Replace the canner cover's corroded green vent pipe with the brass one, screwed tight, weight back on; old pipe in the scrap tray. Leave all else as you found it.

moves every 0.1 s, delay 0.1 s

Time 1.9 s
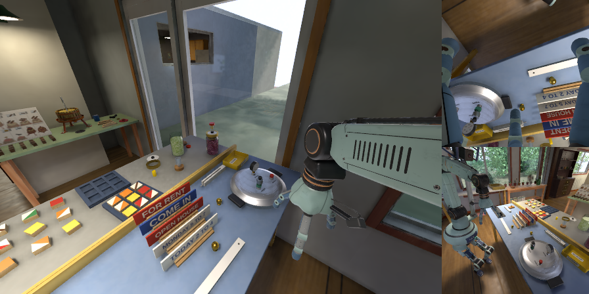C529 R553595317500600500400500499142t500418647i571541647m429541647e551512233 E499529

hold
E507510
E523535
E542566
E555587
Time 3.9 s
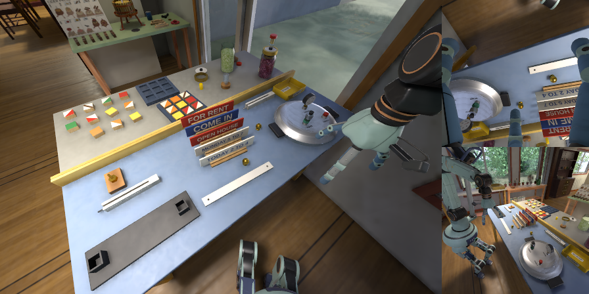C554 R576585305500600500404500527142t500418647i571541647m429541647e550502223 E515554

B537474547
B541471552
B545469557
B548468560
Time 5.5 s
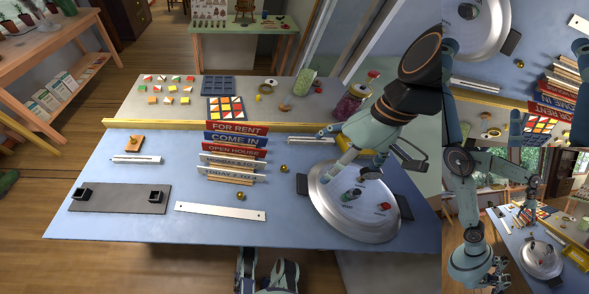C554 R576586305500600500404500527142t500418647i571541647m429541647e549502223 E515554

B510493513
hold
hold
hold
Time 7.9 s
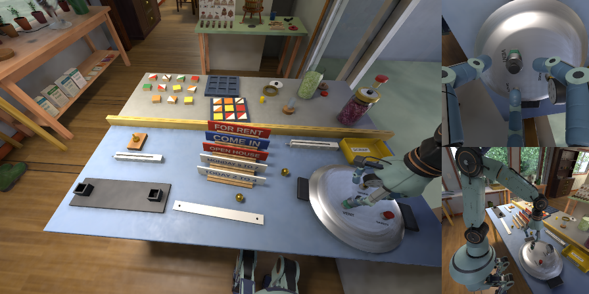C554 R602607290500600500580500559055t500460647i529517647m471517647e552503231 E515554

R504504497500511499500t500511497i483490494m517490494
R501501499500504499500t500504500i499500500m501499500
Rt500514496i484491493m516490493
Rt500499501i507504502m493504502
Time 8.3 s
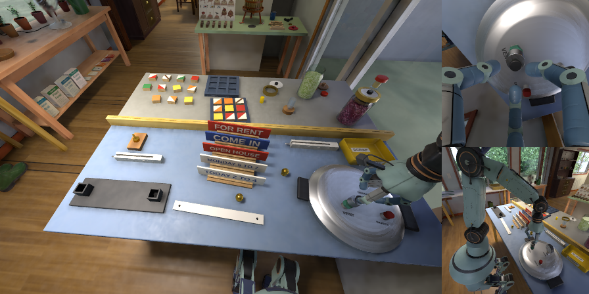C554 R604609289500600500589500546036t500470645i521512645m479512645e553504232 E515554

R500501500i505503502m495503502
R500509500t500495503i509505504
R501517500
R501522499
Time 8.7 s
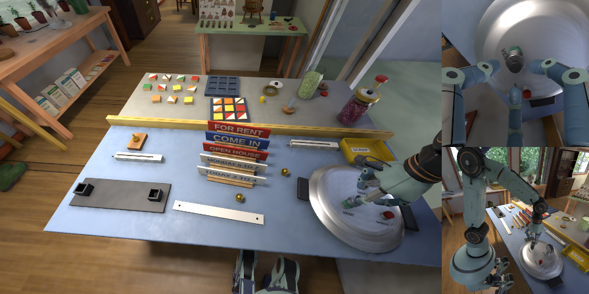C554 R604611289500600500589500547042t500470647i525514646m475514646e554504232 E515554

R501523499
R500520500
R500515500
R500508500
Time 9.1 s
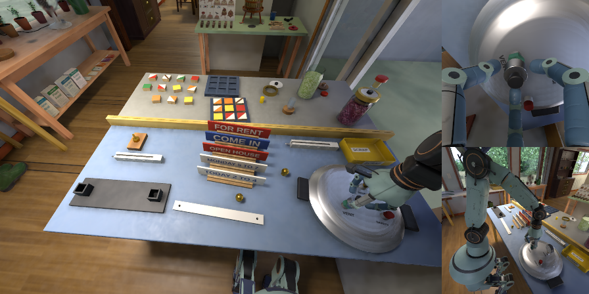C554 R604620289500600500588500547043t500470647i526515647m475514646e557505236 E515554

hold
hold
Rt500507499i495497500m505498500
Rt500513499i489494500m510495500
Rt500513500i489494500m510494500
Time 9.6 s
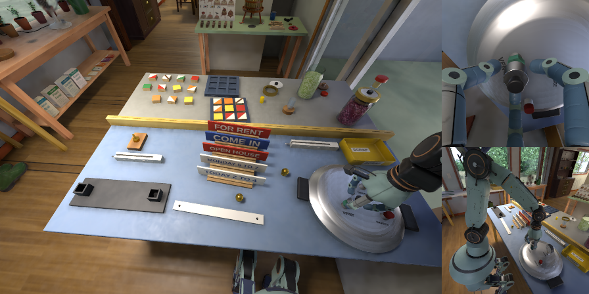C554 R604622289500600500588500547041t500472647i525514647m475514646e558505237 E515554

Rt500501500i498499499m501499500
Rt500503497i494496496m504498497
Rt500509494i488492492m510494493
R500499500t500512494i485491492m514492492
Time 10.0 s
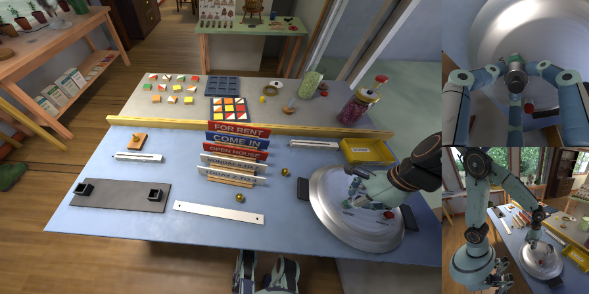C554 R604622289500600500588500547028t500478647i519512647m481511646e558505237 E515554

R500493500t500509496i489493494m510495495
R500487500t500507497i492494496m507497497
R500482500
R501480500
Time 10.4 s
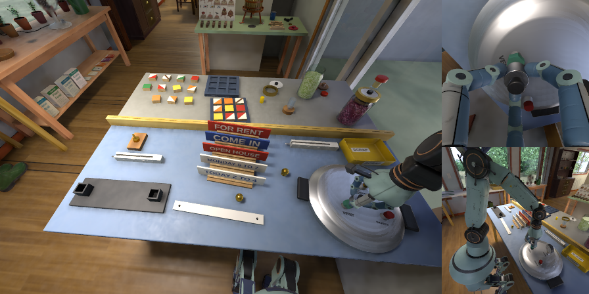C554 R604619288500600500588500547025t500479646i519511646m482510645e557505236 E515554

R500482500
R500486500t500508497i490493495m508496497
R500493500t500509496i488492494m510495496
R500498500t500511495i487491493m512494494
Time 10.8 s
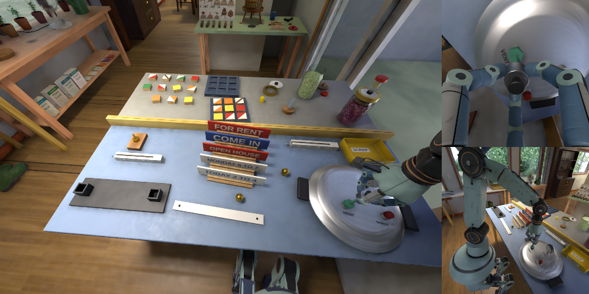C554 R604612289500600500588500547026t500479646i519511646m482510645e554504233 E515554

hold
hold
R497501510500504500500i487490493
R494502522500507500500
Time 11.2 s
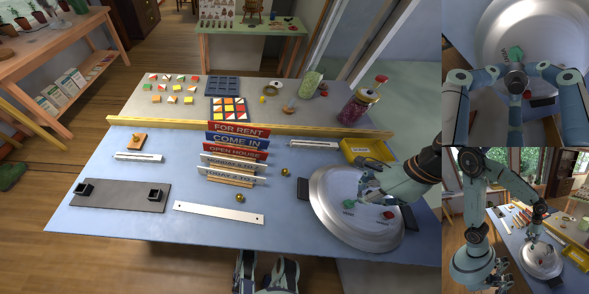C554 R604611289500600500588500547025t500480645i519511646m483510645e554504233 E515554

R491504533500511500500
R489504542500514500500
R488505546500515501500
R487505548501516501500
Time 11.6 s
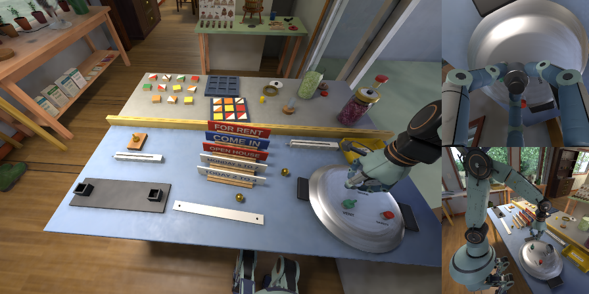C554 R601613302501600499595500532025t500480645i519511646m483510645e558506240 E515554

R487505548501516500500
R487505549501516500500
R487506549501516500500m511495495
R487508547501516500500
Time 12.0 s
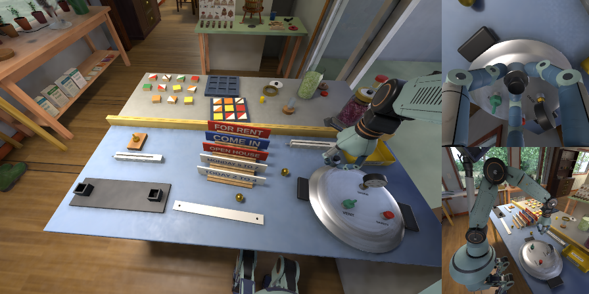C554 R595615323500600499600500509025t500480645i519511646m483510645e563512253 E515554

R489514541501516500500
R492522533501517500500
R495531522501517500500
R497537512501515500500
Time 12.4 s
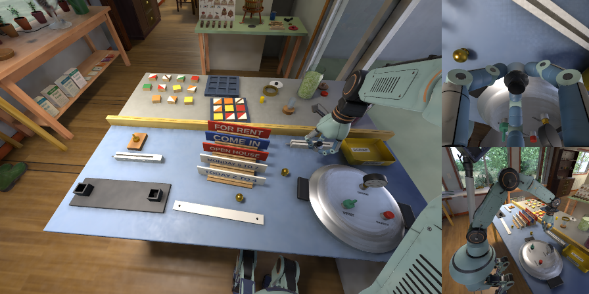C554 R591621340500600499599500484025t500480645i519511646m483510645e565520267 E515554

R499539505501514500500
R499538501501513500500
R500530500500509500500
R500521500500506500500
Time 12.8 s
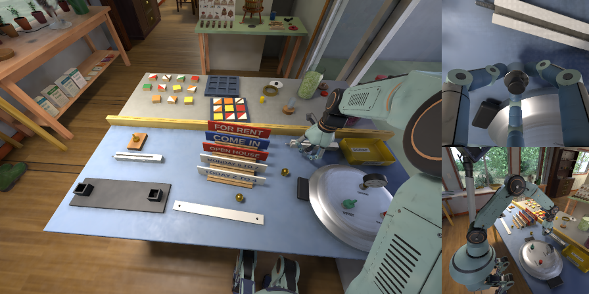C554 R590638344500600500593500463025t500480645i519511646m483510645e567527275 E515554

R500513500
R500508499
Rm510494495
hold
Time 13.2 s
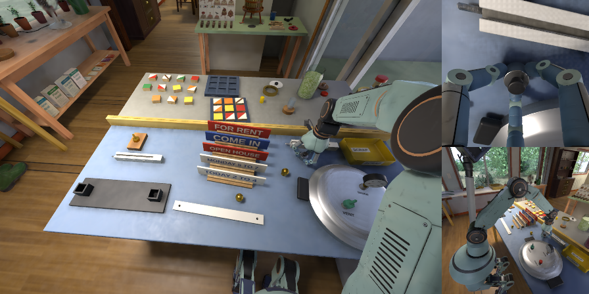C554 R590645344500600500591500458025t500480645i519511646m483510645e567530278 E515554

hold
Rt500508497i490492495m508496497
R500500500500499500500t500503499i497497499m503499499
Rt500499500i501501500m499501500
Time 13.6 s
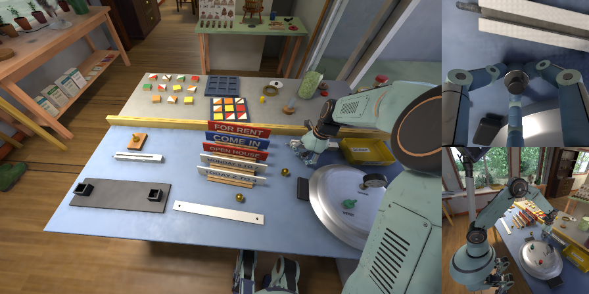C554 R590645344500600500591500459025t500480645i519511646m483510645e567530277 E515554

R500498500500499500500t500497500i503502500m497502500
R500490500t500495500i504502500m496502500
R500479499500501500500t500493500i505503500m494503500
R501467494500506500500m495503501
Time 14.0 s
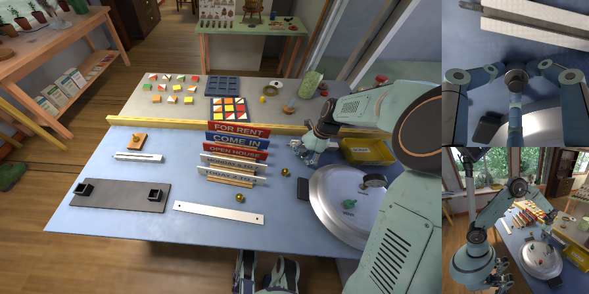C554 R590643344500600500592500460032t500476646i522512646m480512645e567529277 E515554

R503459489500510500500
R505458483500514500500t500499501
R506460479500517500500
R507468474499518500500
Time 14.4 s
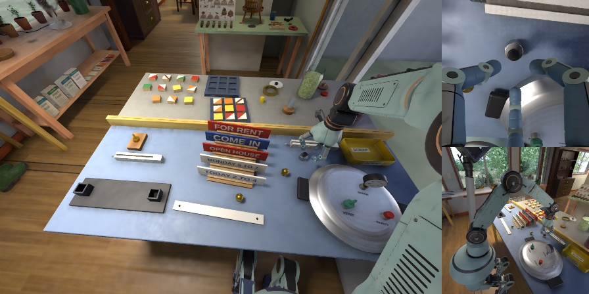C554 R591627339500600500585500448042t500471646i525515646m475514646e565521268 E515554

R508475470499517500500
R510484465499517500500
R511492461500518500500
R512498458500518500500
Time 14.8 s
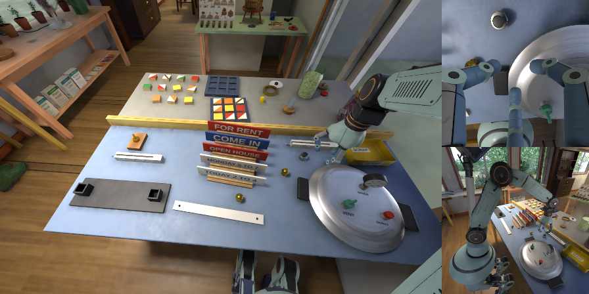C554 R594616327500600500569500427042t500471647i526515646m475514646e563513255 E515554

R512501455499518501500
R512502455499517500500
R512502456499517500500
R511502458499517500500
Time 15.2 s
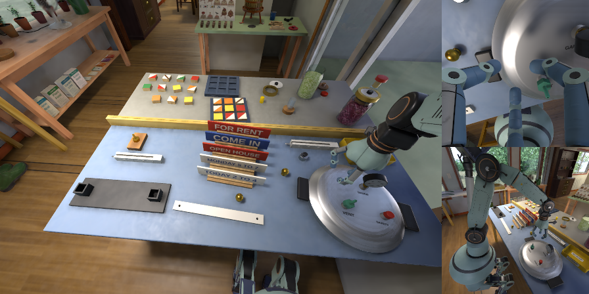C554 R599615308500600500547500412042t500471647i526515646m475514646e560508244 E515554

R511502461499516500500
R508501470500512500500
R505501480500508500500
R503501489499504499500
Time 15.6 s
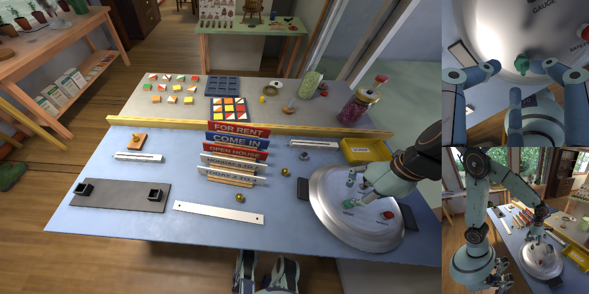C554 R603616291500600501526501403042t500471647i526515646m475514646e556505236 E515554

hold
hold
hold
R499508501t500503499i498499499m502499499
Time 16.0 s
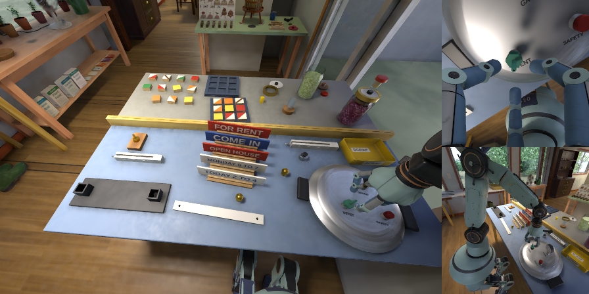C554 R604616288500600500522500402042t500471647i526515646m475514646e556505235 E515554

R498517501t500509497i491495497m509495497
R498522500t500503499i497498499m503498499
R499522500t500508498i490494497m510494497
R500519500t500500501i500500501m500500501
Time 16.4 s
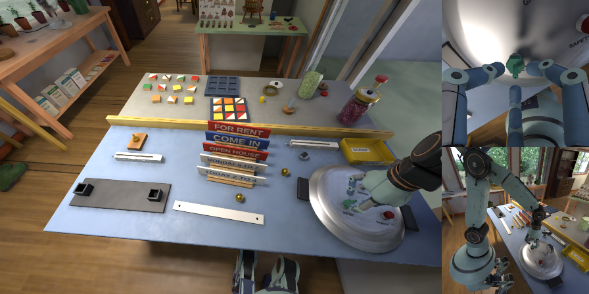C554 R604622289500600500522500403030t500477645i520512644m480511644e558505238 E515554

R501514500t500506498i492496497m508496497
R500508500t500495502i506503503m494504503
hold
Rt500494502i507504503m492504503
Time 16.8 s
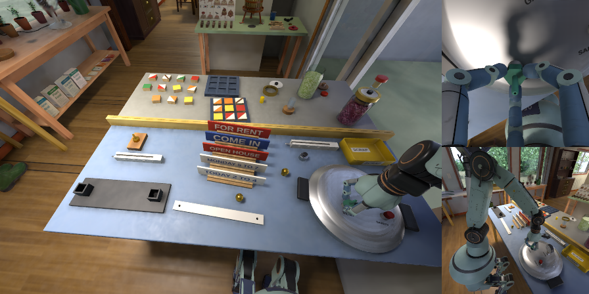C554 R604628289500600500522500403024t500479645i517510644m483510644e561507241 E515554

Rt500503501i498499501m502498501
Rt500510500i491495500m507496500
Rt500503499i495498498m505497498
Rt500509497i488493495m512493495
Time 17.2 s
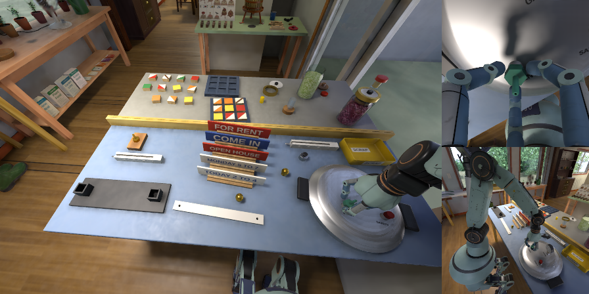C554 R604629289500600500522500403029t500478647i520511647m480511647e561507241 E515554

Rt500514493i483490490m517490490
Ri482490490m517490490
Rt500510495i486492493m513493493
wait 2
R500502500500499500500
R500505500500497500500
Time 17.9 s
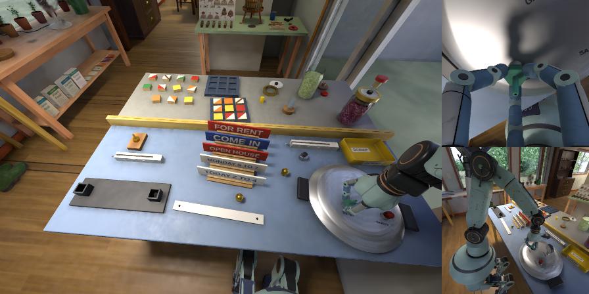C554 R604629289500600500522500403021t500482646i516509646m484509645e561507241 E515554

R500505500500491500500t500511495i485491492m514492493
R500504500500485501500t500512495i483490491m516491492
R500504500500482501500t500514493i482488489m519491490
R499504500500481500500t500515493i482487489m521491489
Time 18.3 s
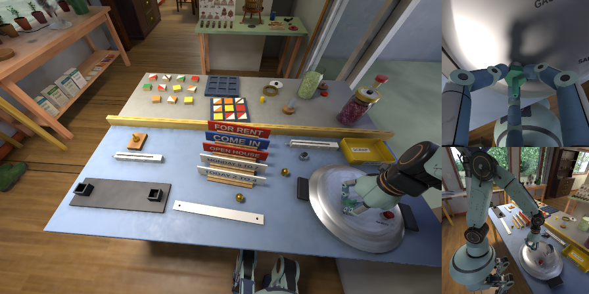C554 R604629289500600500537500407020t500482645i514511645m483507645e561507241 E515554

R499504499500481500500i484486489m522493489
R499504499499480500500i485484490m523495489
R499504499499480500500i487483490
R499504499500480500500i488482490m525497489
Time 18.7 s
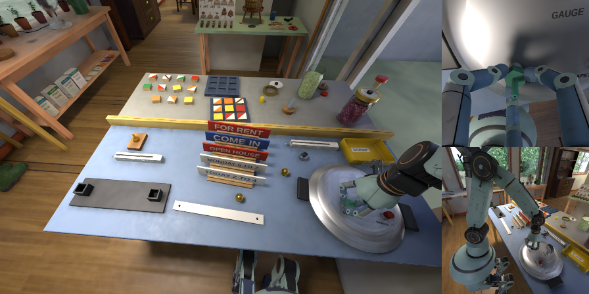C554 R604629289500600500561500421020t500482645i512513645m481505645e561507242 E515554

R499504499500480500500
R499504499500482500500i488481490m525498489
R499504499500488500500
hold
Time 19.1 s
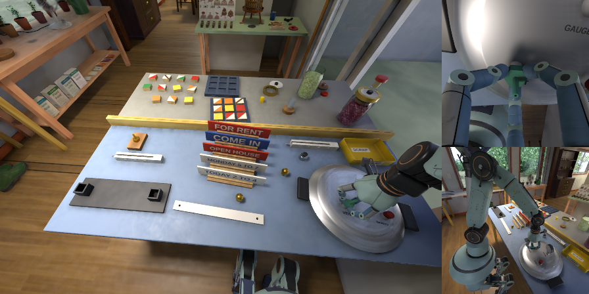C554 R604629289500600500579500439020t500482645i517509645m486509645e561507242 E515554

Ri481487489m519492490
hold
R501503502500497500500t500514493i480489489m516491491
R501503502500483500500t500513494i481490490m515492492
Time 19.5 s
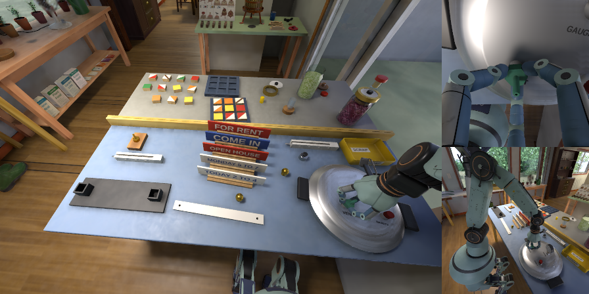C554 R604629289500600500581500441020t500482645i518507645m487510645e561507241 E515554

R501503501500466500500i482490491m514492492
R500503501499453500500t500512495
R500502501499447500500i484490492m514493493
R500502501500444500500t500511495i484490492
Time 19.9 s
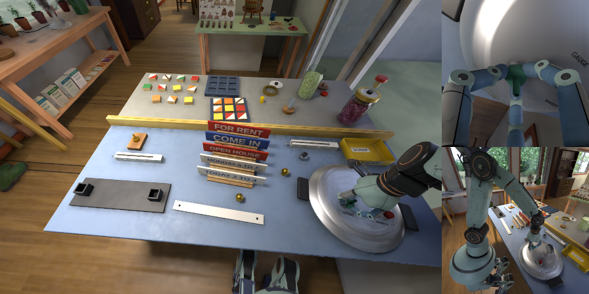C554 R604629289500600500600500491020t500482645i517509645m486509645e561507241 E515554

R500502501500443500500
R500502501500443500500
R499502501500444500500
R499501501500443500500
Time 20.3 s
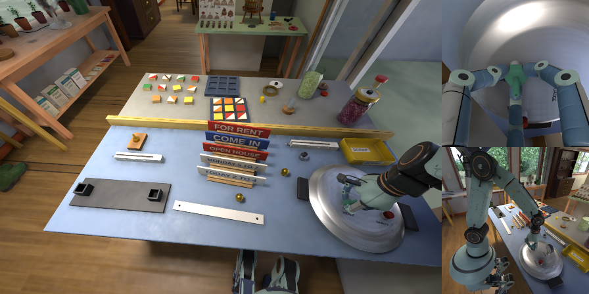C554 R604629289500600500574499567020t500482645i517509645m486509645e561507241 E515554

R499501501499442500500i485490492m514494493
R499501500499443500500
R499501500500444500500t500511495
R498500500500444500500
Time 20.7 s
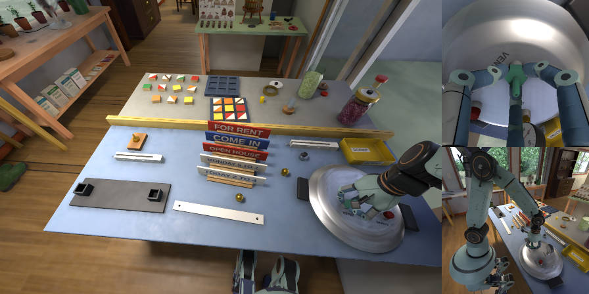C554 R604629289500600500499500600020t500482645i517509646m485509645e561507241 E515554

R498500500500443500500
R499500500499443500500
R499500499499443500500
R499499499500444500500
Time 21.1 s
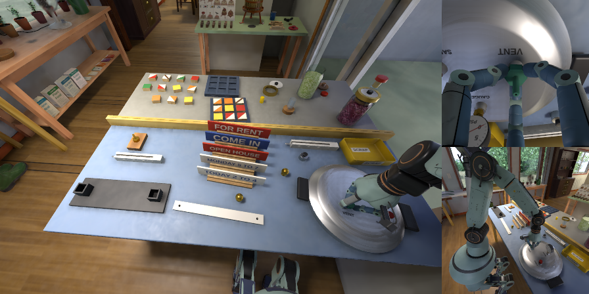C554 R604629289500600500425500566020t500482646i517509646m485509645e561507241 E515554

R499499499500444500500
R499499499500443500500
R500499499500444500500
R500498499500450500500i484491492m514494493
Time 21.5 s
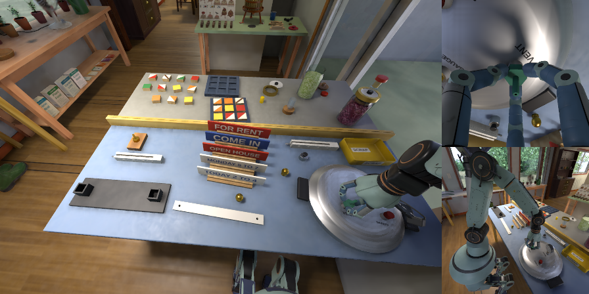C554 R604629289500600500401500489020t500482646i517509646m485509645e561507241 E515554

R500498499500458500500
R500498499500475500500
R500498499500491500500
hold
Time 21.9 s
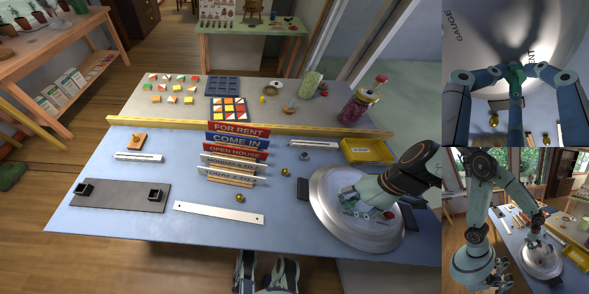C554 R604628289500600500418499443021t500481646i517509646m485509646e561507241 E515554

hold
R500499500500501499500t500508496i488493494m511495494
R500498500500502499500t500503499i496498498m504498498
R500498499500502500500t500499500i501500500m499500500
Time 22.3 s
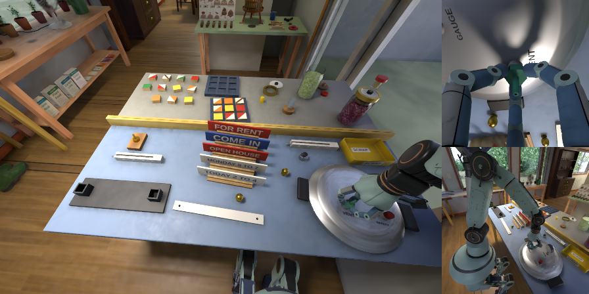C554 R604628289500600500418500443021t500481646i517509646m485509646e561507241 E515554

R500498499500505500500t500497500i503502500m497502500
R500499500500519500500t500495500i504502500m496503500
R500500500500534500500t500494500i505503500m494504500
R501500500500546500500
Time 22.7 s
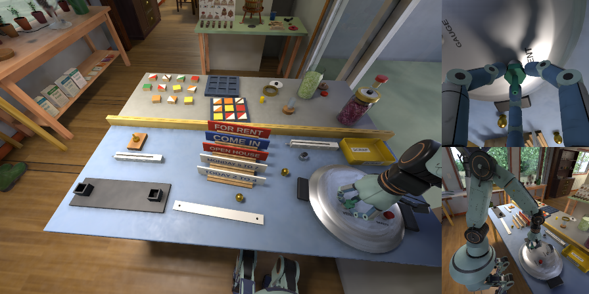C554 R604628289500600500408500460029t500477646i520511646m481511646e560507241 E515554

R500500500500552500500
R500500500500555500500
R500501500500556500500
R500501500500556500500
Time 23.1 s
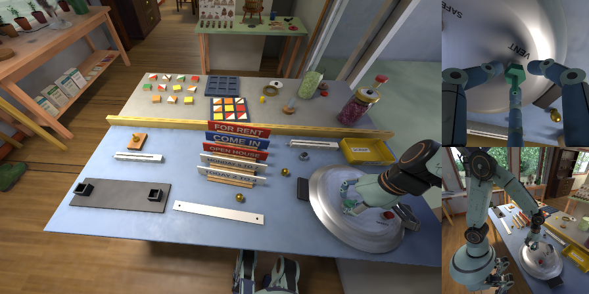C554 R604628289500600500407500536037t500473646i523513646m477513646e560507241 E515554

R500500500500556500500
R500500500500556500500
R500500500500557500500
R500500500500556500500
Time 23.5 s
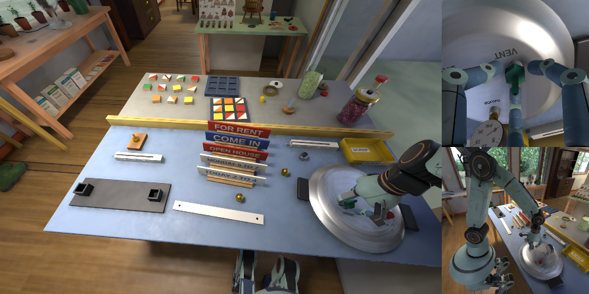C554 R604628289500600500464500593037t500473646i523513646m477514646e560507241 E515554

R500500500500556500500
R500500500501557500500
R500500500501557500500
R500500500500556500500
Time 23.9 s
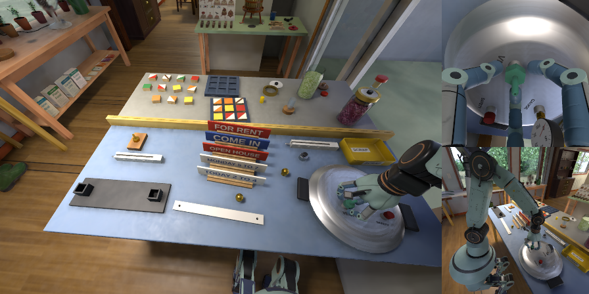C554 R604628289500600500546500589037t500473646i523513646m477514646e560507241 E515554

R500501500500556501500
R500501500500556501500
R500500500500556500500
R500500500500556500500
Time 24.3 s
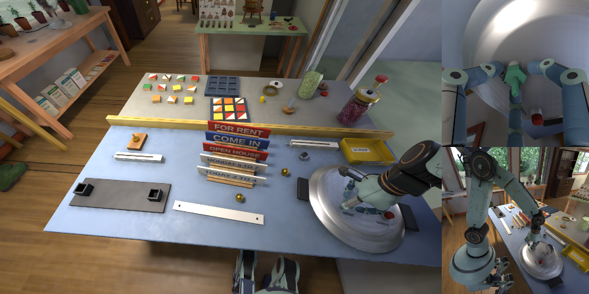C554 R604628289500600500597500526037t500473646i523513646m477514646e561507241 E515554

R500500500500556500500
R500500500500556500500
R500500500500556500500
R500500500500556500500
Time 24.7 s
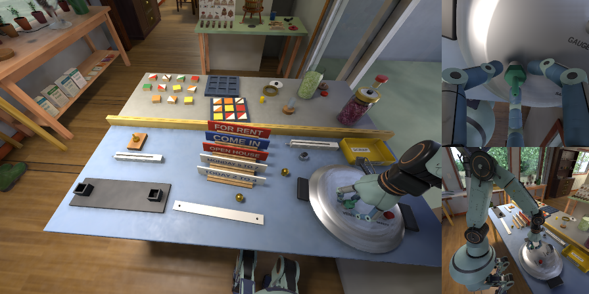C554 R604628289500600500584500446037t500473646i523513646m477514646e561507241 E515554

R500500500500555500500
R500500500500550500500
R500500500500542500500t500505500i496498500m504498500
R500500500500527500500t500511500i490495500m509495500
